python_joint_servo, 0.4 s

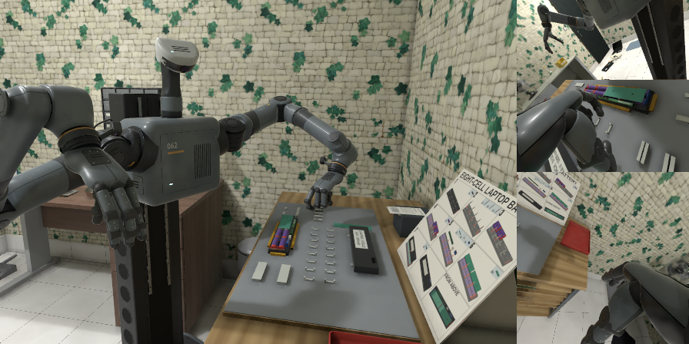R joints -13 66 50 119 -102 96 -172, 399 -404 238, 0 -1 -100, 100 -1 0, 96, tips 17 -13 122, 29 106 123, 6 107 125, -18 107 121. L joints 64 109 -74 119 142 -66 -88, 399 332 74, -1 -3 -100, 13 99 -3, 27, tips 17 -16 108, 27 -76 109, 6 -43 74, -13 -41 66. Torso joints 601. Base. Camera 931 -695 461, -60 77 -22, 79 62 2
right.servo_j([-0.225, 1.158, 0.879, 2.081, -1.779, 1.671, -3.006])
right.gripper.move(0.096)
right.move_thumb(0.017, -0.013, 0.122)
right.move_index(0.029, 0.106, 0.123)
right.move_middle(0.006, 0.107, 0.125)
right.move_ring(-0.018, 0.107, 0.121)
left.servo_j([1.114, 1.898, -1.300, 2.072, 2.481, -1.159, -1.538])
left.gripper.move(0.027)
left.move_thumb(0.017, -0.016, 0.108)
left.move_index(0.027, -0.076, 0.109)
left.move_middle(0.006, -0.043, 0.074)
left.move_ring(-0.013, -0.041, 0.066)
torso.move(0.601)
base.move(0.000, 0.000, 0.000)

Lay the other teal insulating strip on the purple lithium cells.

right.move_index(0.029, 0.106, 0.124)
left.servo_j([1.062, 1.920, -1.318, 1.975, 2.477, -0.931, -1.301])
left.move_index(0.026, -0.076, 0.109)
left.move_ring(-0.013, -0.041, 0.067)
